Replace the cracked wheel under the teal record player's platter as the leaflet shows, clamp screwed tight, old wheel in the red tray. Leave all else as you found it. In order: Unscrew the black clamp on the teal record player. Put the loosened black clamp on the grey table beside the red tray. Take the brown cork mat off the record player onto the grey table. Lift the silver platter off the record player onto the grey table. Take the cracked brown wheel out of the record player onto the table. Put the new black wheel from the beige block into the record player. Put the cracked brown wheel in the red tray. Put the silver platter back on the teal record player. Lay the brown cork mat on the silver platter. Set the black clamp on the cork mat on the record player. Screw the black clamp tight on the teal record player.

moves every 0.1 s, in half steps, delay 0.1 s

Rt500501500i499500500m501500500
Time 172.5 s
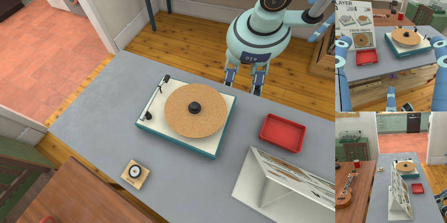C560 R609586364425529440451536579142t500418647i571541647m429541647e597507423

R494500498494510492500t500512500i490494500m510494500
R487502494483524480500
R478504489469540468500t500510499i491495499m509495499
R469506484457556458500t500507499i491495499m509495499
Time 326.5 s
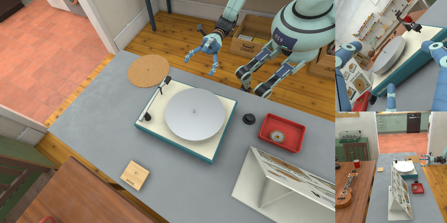C560 R515623377447499415478597512117t500433647i556533647m441534647e588545436

R433532590524500531500t500498500i490494500m511494500
R435530589524500531500i490494500m511494500
R433530587525500529500i490494500m510494500
R430530591526500531500i490494500m510494500
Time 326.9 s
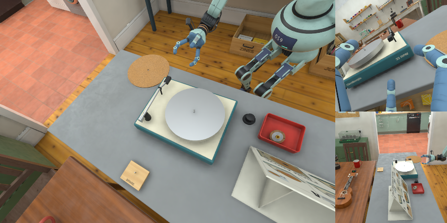C560 R501630396447502415457585529101t500429647i544525647m453527647e580553448

R434530586525500529500i490494500m510494500
R434532586523500528500i489494500m510494500
R437536583522500527500i489494500m510494500
R443540570517500523500i495498500m510494500
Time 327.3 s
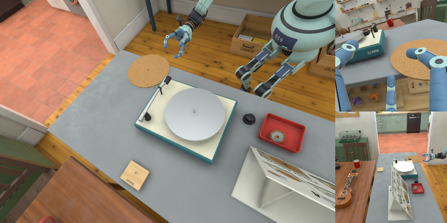C560 R486637415447506415440568542083t500429647i532519647m465520647e574563459

R448546558514500520500i495497500m504497500
R455548546511500515500m504498500
R461548540508500512500t500514500i495497498m504498498
R468540531505502510500t500524500i485491494m515492495
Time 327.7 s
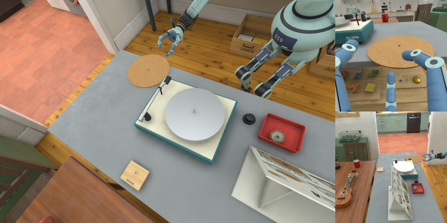C560 R476647427447507415431554548072t500430647i526515647m472516647e570578467

R475534523505502507500t500517500i501500500m501499500
R485520514t500513500i504502502
Rt500512500
Rt500512500
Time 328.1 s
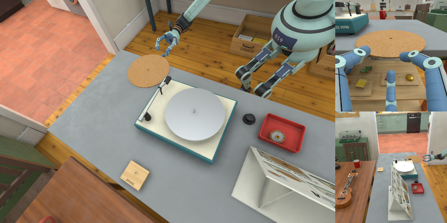C560 R471653431447507415428550549053t500452647i524514646m476514646e568590471

Rt500512500
Rt500505499i497498499m504498499
Rt500512496i484491493m516491494
R500500497t500506500i496498500m503498501
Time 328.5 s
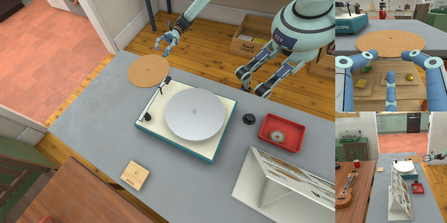C560 R471653431447507416429550549044t500465646i524514646m476514646e568589471

R493500489t500502500i499500500m500500501
R487500478499500502500t500508498i492496497m508496497
R485502474t500503501i503502502m498502501
R485500474497500500500i504502502
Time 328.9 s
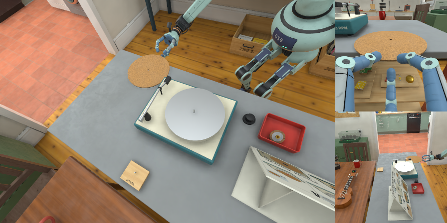C560 R469653428447507416428550549025t500474644i515509643m484509644e568591470

R487500478t500497501i505502502m496502502
R489502482499500502500t500501500i503502501m497502501
R492502485
R495502488t500502501
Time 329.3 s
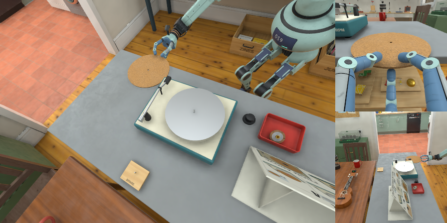C560 R467653424447505415428550548032t500474646i520512646m480512646e567594467

R495502493
hold
hold
hold
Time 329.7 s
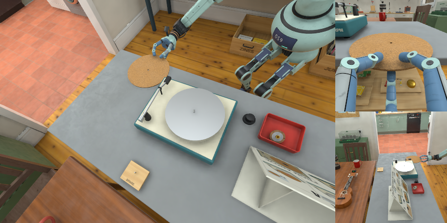C560 R466654422447505415428550548033t500475647i521513646m479513646e567596466

Rt500506499i496497500m503498500
hold
Rt500505500i496497500m504497500
Rt500504500i496498500m504498500
Rt500504500i496498500m504498500
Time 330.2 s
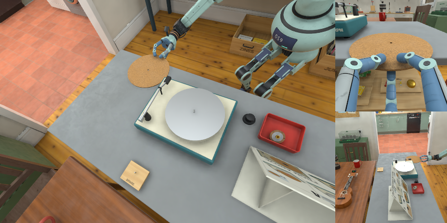C560 R466654422447505415428550548023t500481646i517510647m482510646e567596466

Rt500505500i496498500m504498500
Rt500504500i496497500m504497500
Rt500504500i496497500m504497500
Rt500504500i495497500m504497500
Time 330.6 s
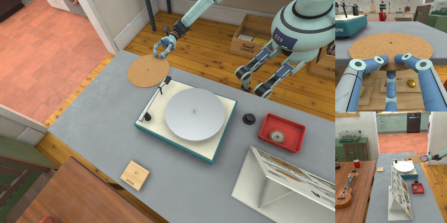C560 R466654422447505415428550548013t500486646i513507647m487508647e567596466

Rt500504500i495498500m504498500
Rt500505500i495498500m504498500
Rt500505500i499500500m501500500
Rt500506499m500500499
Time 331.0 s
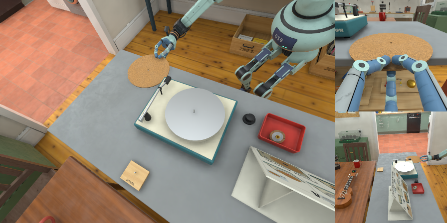C560 R466653422447505415428550548005t500490647i509505647m489506647e567596466

Rt500505497i492496496m507496496
Rt500514491i480489487m520488487
Rt500522484i471483476m530482476
Rt500522485i472485476m529482476
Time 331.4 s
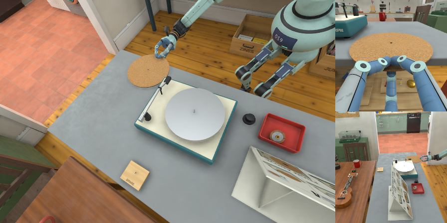C560 R466653422447505415428550548000t500493646i506502646m491506646e567596466

R500492500t500517489i478489483m523486483
R503476500499500502500i479489484
R503458500496500502500
R501450498495500503500
R503448497495500503500
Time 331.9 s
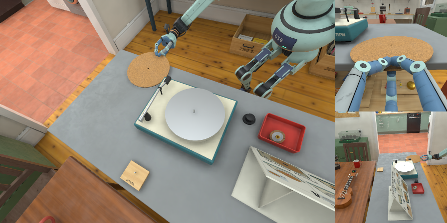C560 R466649422447504415428550548000t500493646i506502645m491506646e568592466

R503448497495500503500
R501452498
R501462498497500503500
R501476498497500503500
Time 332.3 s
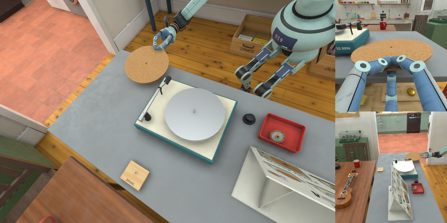C560 R467638422446500416427550546000t500493646i506502645m491506646e568584465

hold
R500498500
hold
hold
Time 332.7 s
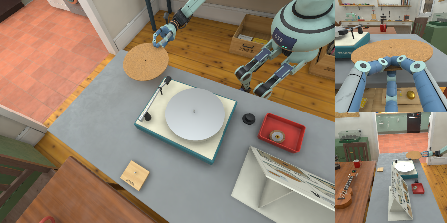C560 R467635422446498416426550546000t500493646i506502645m491506646e569582465

R503478500497500500500
R504454498494500498500
R507436498493500496500
R508428494494500498500
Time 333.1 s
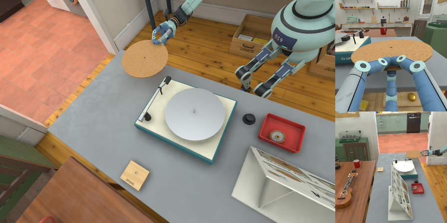C560 R468628422446497416427552544000t500493646i506502645m491506646e570578465

R514426483494498498500
R523432470493498496500
R534446451
R544464433498498499500
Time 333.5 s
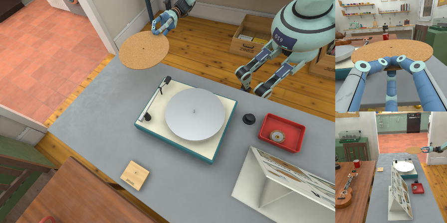C560 R471613417447494416428556542000t500493646i506502645m492506646e573565462

R549482424500498497500
R551496422t500518488i477488482m524485482
R552502418501498498500t500517490i478489484m522486484
R552502418
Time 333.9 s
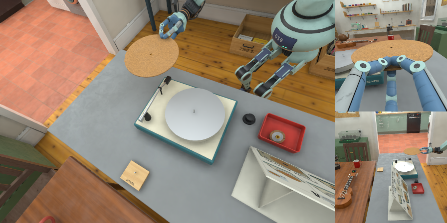C560 R482610401447495415429557541000t500493646i506502645m492506646e579554454

R552500418
R550500419502498501500
R552502418503496500500
R552502418
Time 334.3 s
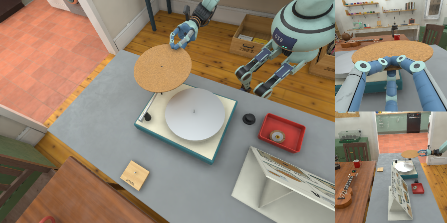C560 R493610383448496415428556541000t500493646i506502646m492506646e584548445

R552502418501498498500
R552500418501498498500
R550500419t500517489
R550500419500498500500
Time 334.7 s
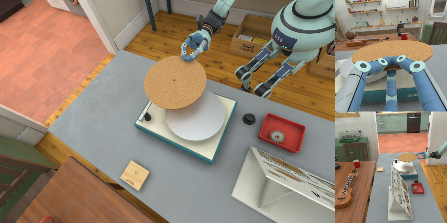C560 R505610365449497414428557541000t500493646i506502646m492506646e589544436

R550502419501498498500
R550504419
R542516436504498498500
R532530451505498497500
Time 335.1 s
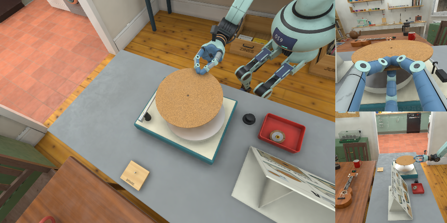C560 R516611348450499414428557541000t500493646i506502646m492506646e594542427

R516534472505500497500
R506534487505500497500
R503522497504500498500
hold
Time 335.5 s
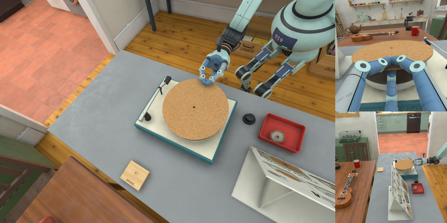C560 R519619342450504413430557543000t500493646i506502646m492506646e594545423

hold
hold
hold
R498502499
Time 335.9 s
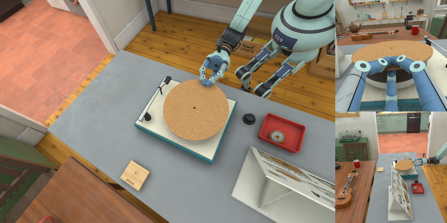C560 R519619342450504414430556543000t500493646i506502646m492506646e594545423

R498502499497500500500
R500502500
hold
R500502500499500502500
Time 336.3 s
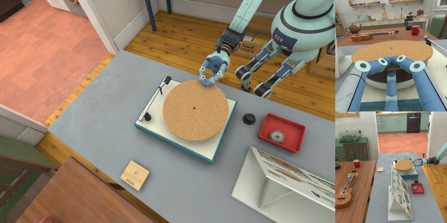C560 R519619342450503413430557543000t500493646i506502646m492506646e594545423

hold
R500502500497500500500
R500502500
R500504500
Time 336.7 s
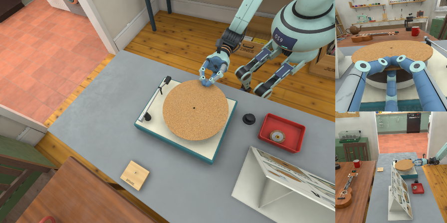C560 R519620342450502413429557542000t500493646i506502646m492506646e594546422

R501504498499500502500
R501506498
R500506500
R500508500
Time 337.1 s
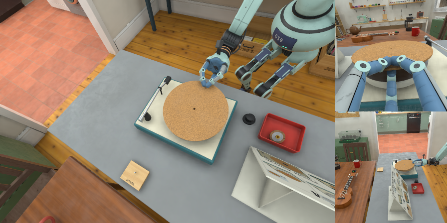C560 R519621342450501413429557542000t500493646i506502646m492506646e593547422

R500508500
R500508500
hold
hold
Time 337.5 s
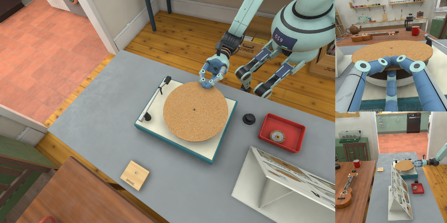C560 R519622342450501413429557542000t500493646i506502646m492506646e592548421

hold
R498502499503500497500t500509495i488494493m512492493
R498500499505500497500t500500499i499500500m501500500
R499498502508500497500t500498500i502501500m498501500
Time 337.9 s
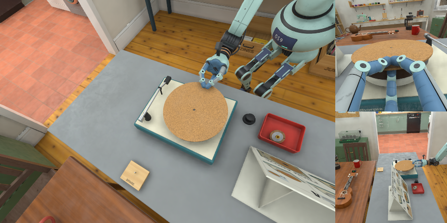C560 R519623342450503414430557543001t500492646i506501646m491506646e592548422

R499500502510500495500t500496500i503502500m497502500
R498498499511500493500i503503499m497502499
R498498499511500493500
R500498500510498495500t500499500m498501500
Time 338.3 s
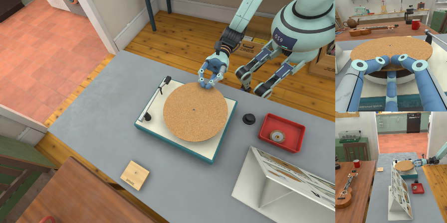C560 R519622342450511414432556547008t500488646i509503646m488508646e594545423

R499498502510500495500
R499498502508500494500
R500498500505500497500
hold
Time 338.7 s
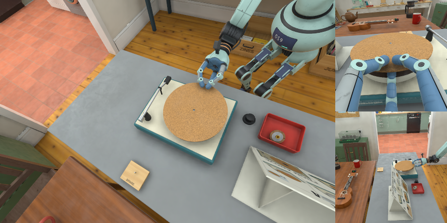C560 R518622342451518415434556550010t500488646i510505645m487509646e596542424

hold
hold
R502502504503500497500
R505504510505500497500
R507506511505500497500
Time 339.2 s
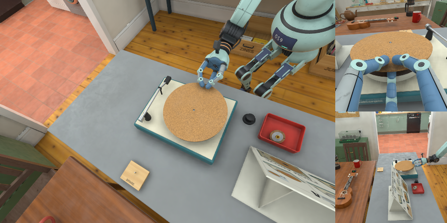C560 R519623343451520415435556551010t500488646i510505645m487509646e596542424

R507506511505500497500
R505506510505500497500
R505508510505500497500
R505510510505500497500
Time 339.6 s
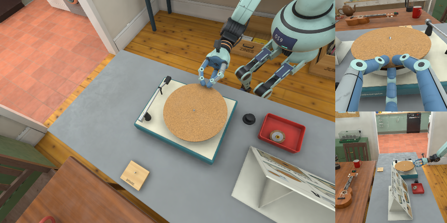C560 R520624345452525416436555553010t500488646i510505645m487509646e597540425

R505510507505500497500
R503512505505500497500
R505512507t500499500i502501501
R507508514504500498500t500498500i502502501m501499500
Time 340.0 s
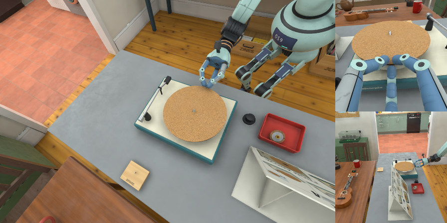C560 R521627346452529417437554555010t500488646i511505645m487509646e598539426

R510504519505500497500
R513500525507500495500
R520498525508498497500i501501500m500499500
R535500514519486503500
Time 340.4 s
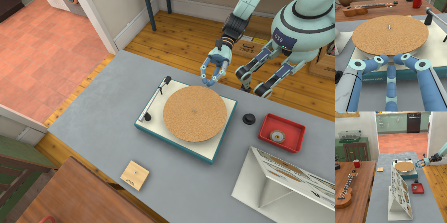C560 R523627351453534418438554557012t500486646i512506646m488508646e599537427

R552506500532474512500t500499500
R572512501550460524500
R586510508562446535500
R586502510562436545500
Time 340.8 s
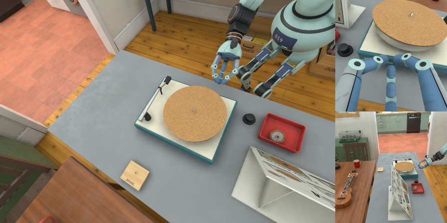C560 R537630352466552421419527553013t500485646i513507646m487507646e605530430

R579496509555430550500
R577490505548424554500
R575486501541418556500
R567486502535416554500
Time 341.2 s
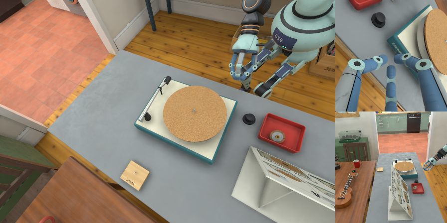C560 R555629354480570431403478505013t500485646i513507646m487507646e615522432

R560488504533414554500
R553490506530414554500
R548492509527414555500
R542494512528414553500
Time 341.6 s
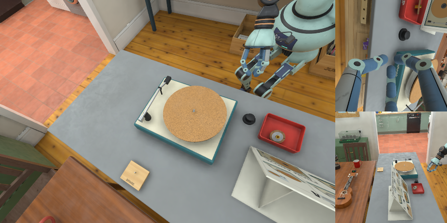C560 R568626356490579440437448442013t500485646i513507646m487507646e623517435

R537496516528414553500
R533500520528412550500
R529504525529412549500
R525506526529412549500
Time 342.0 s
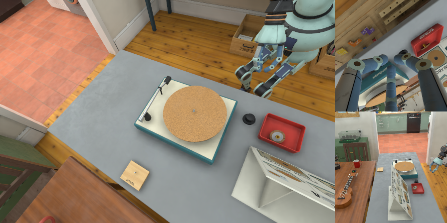C560 R576626360493587451509452413013t500485646i513507646m487507646e628514437

R519506530529412546500
R514506530533410544500
R508504531533412541500
R504504529533414539500
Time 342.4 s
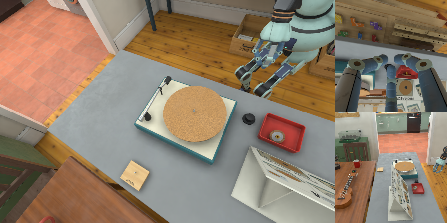C560 R579627367489593466575485435013t500485646i513507646m487507646e631513438

R499504528531424534500
R497504521525440526500
R495502515518458518500
R496502507509478511500
